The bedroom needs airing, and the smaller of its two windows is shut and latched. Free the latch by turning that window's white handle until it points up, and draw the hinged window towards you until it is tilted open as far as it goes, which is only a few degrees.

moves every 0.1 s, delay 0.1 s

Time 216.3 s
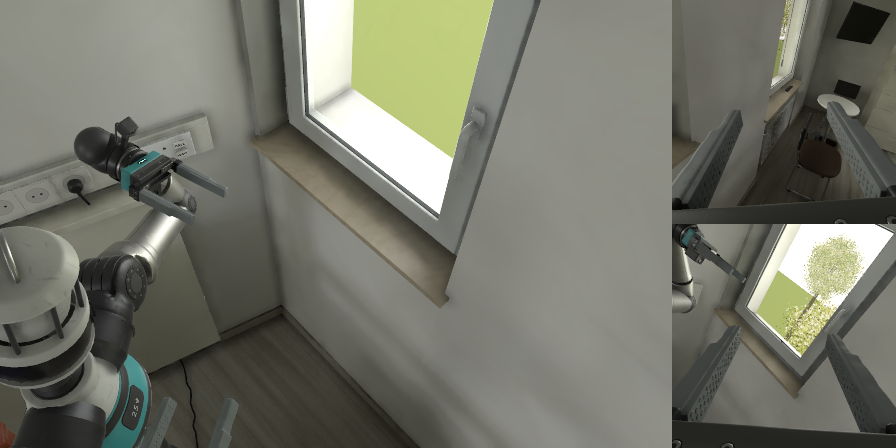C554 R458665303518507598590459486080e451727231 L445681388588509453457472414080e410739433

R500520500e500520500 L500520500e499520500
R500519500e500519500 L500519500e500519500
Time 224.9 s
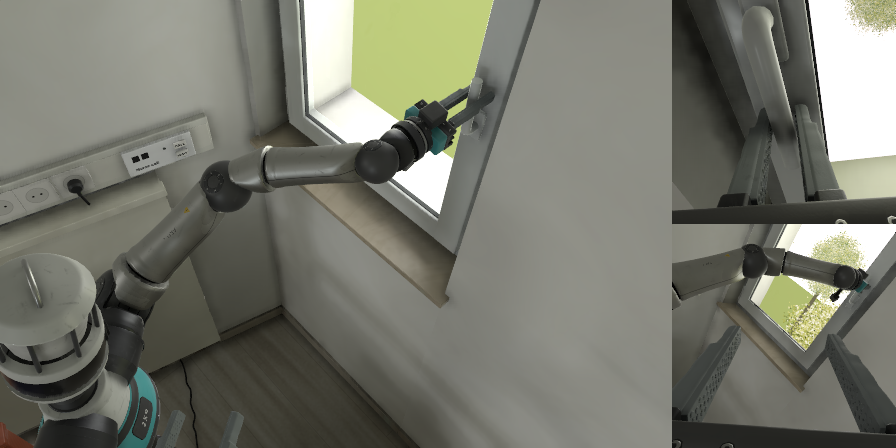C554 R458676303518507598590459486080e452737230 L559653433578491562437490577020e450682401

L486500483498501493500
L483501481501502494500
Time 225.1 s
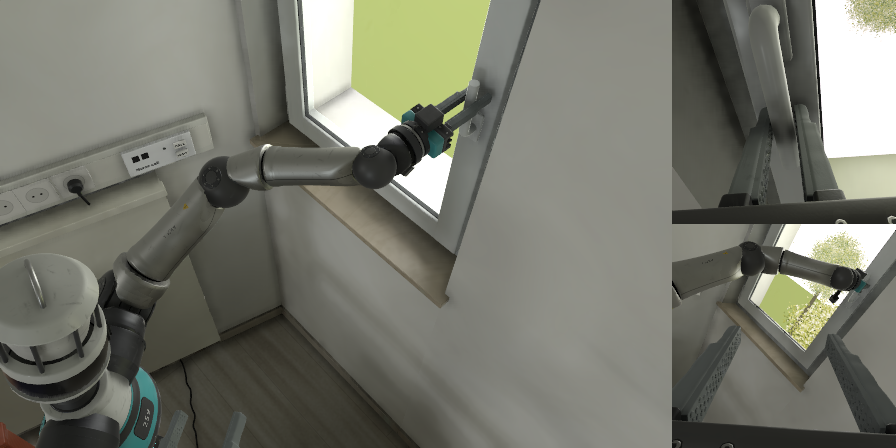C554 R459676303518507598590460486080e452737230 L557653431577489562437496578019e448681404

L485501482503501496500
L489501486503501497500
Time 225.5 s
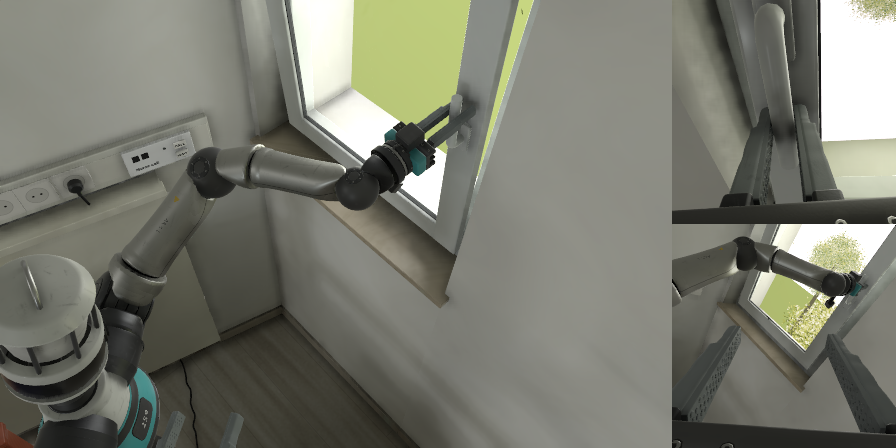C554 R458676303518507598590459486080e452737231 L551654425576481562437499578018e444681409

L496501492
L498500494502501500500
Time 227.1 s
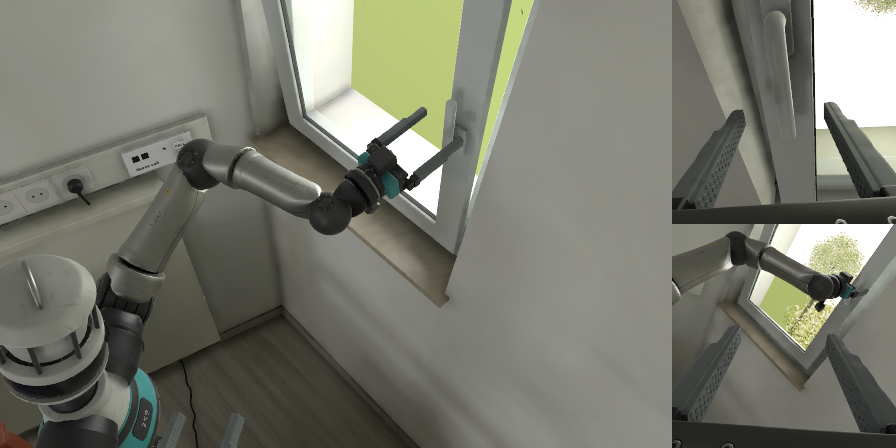C554 R458676303518507598590459486080e452737230 L536658413576478561438499578080e436681415

L475507481
L486504489
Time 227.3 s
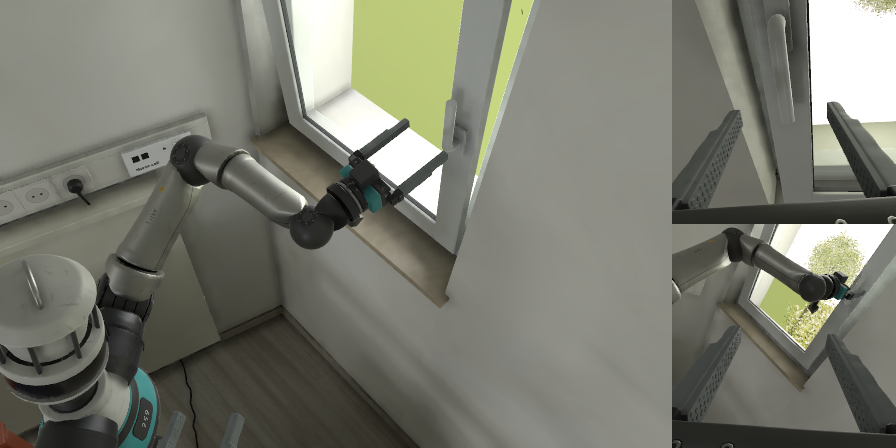C554 R458676303518507598590459486080e452737230 L531660409576478561438499578080e434680416

Le500502502
hold
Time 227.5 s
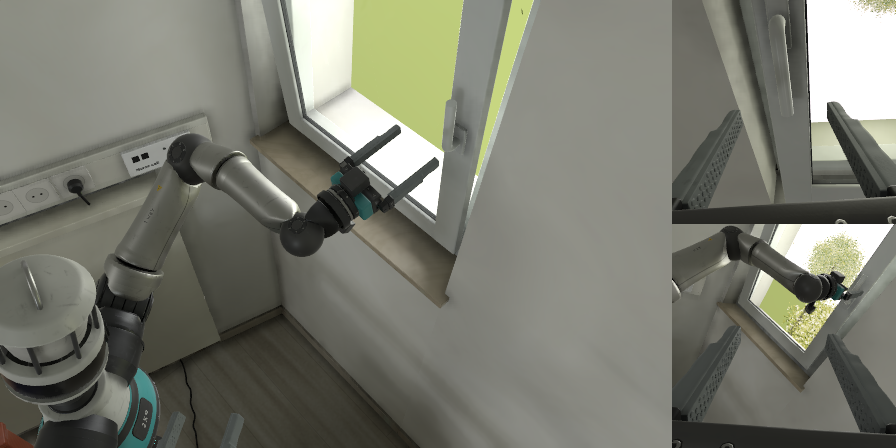C554 R458676303518507598590459486080e452737230 L529660408576478561438499578080e434680416

hold
hold
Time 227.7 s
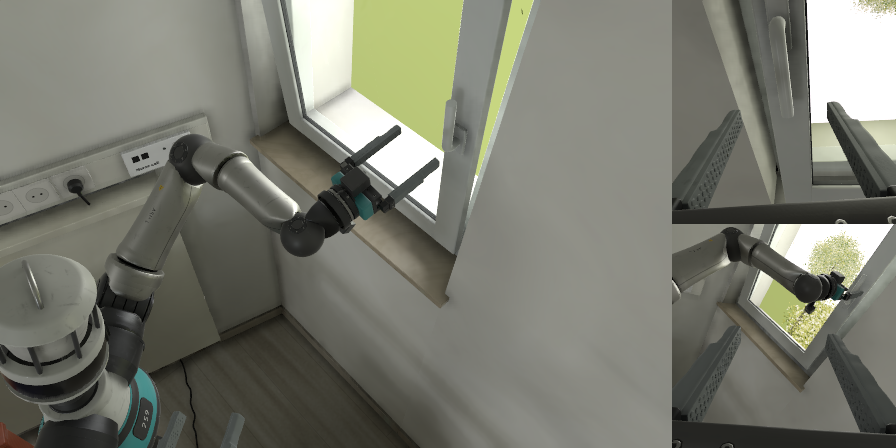C554 R458676303518507598590459486080e452737230 L530661408576478561437499578080e434680416

hold
L500500500
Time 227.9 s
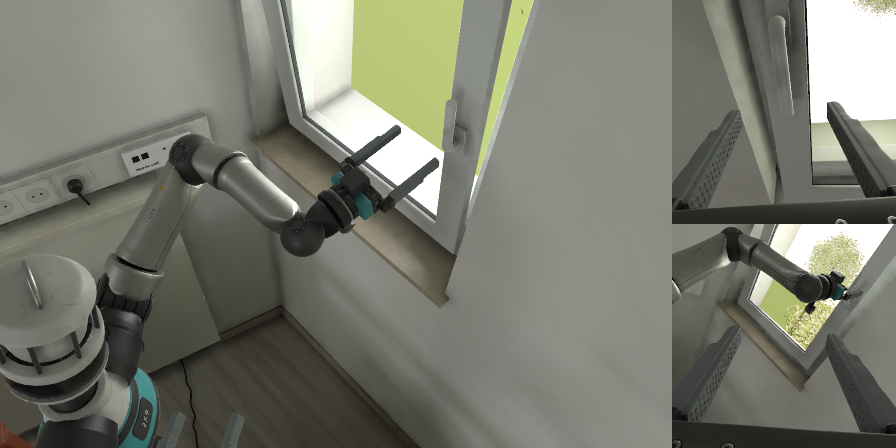C554 R458676303518507598590459486080e452737230 L530660408576478561437499578080e434680416

hold
hold
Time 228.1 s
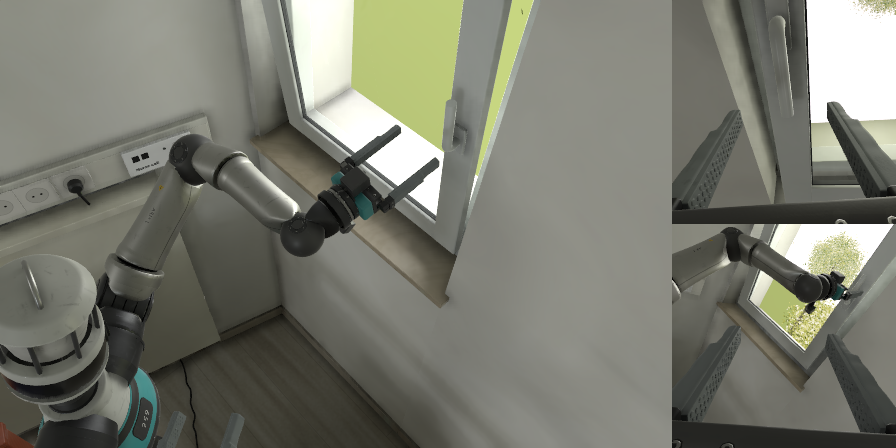C554 R458676303518507598590459486080e452737230 L530660408576478561437499578080e434680416

hold
hold
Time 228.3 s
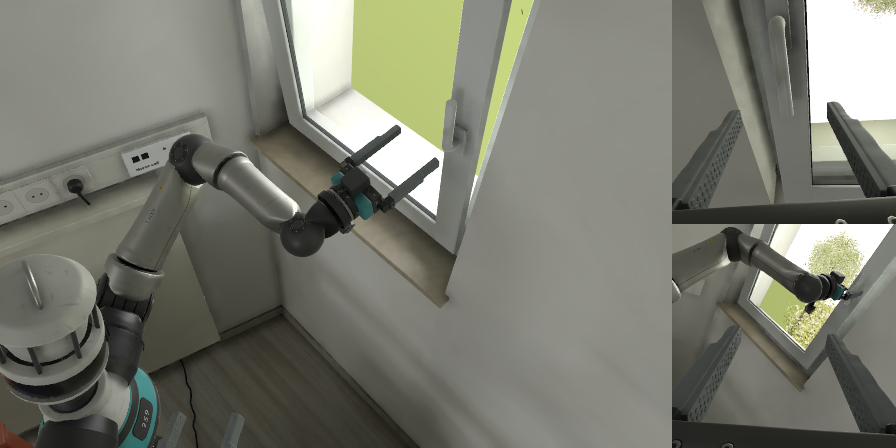C554 R458676303518507598590459486080e452737230 L530660408576478561437499578080e434680416

hold
hold
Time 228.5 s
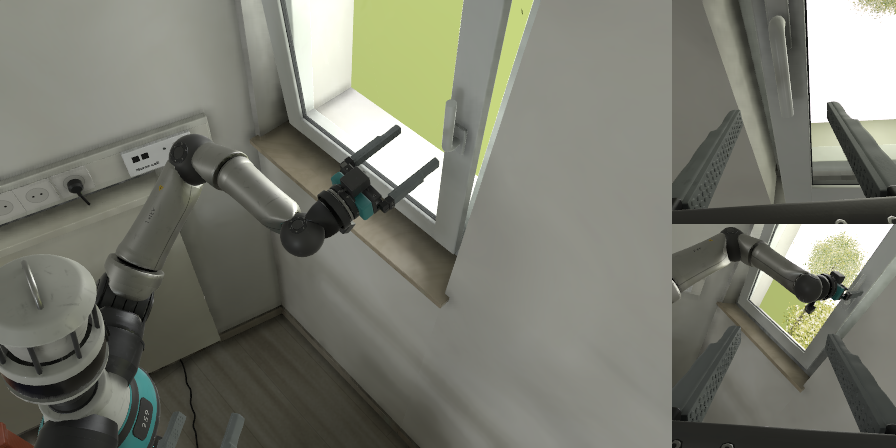C554 R458676303518507598590459486080e452737230 L530660408576478561437499578080e434680416

done
